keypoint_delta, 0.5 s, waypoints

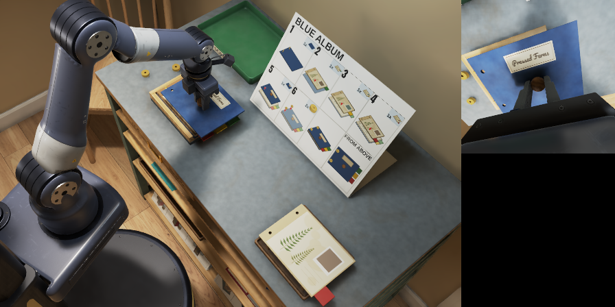R -89 1101 869, 1 100 1, 60 0 -80, 27. Base. Camera 1196, -1 84 53, 100 1 0

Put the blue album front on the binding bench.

R611500342512500487491499514 B500500500
